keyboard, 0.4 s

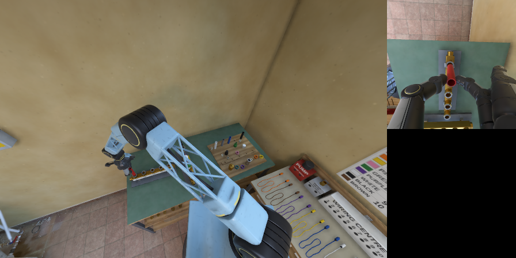R -472 903 437, -2 100 4, -32 -4 95, 15, tips 0 -21 175, 30 101 174, 0 18 178, -30 101 174. Base. Head 3 47. Camera 1103, 0 73 68, 100 0 0

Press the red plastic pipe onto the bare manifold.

> f18 x14
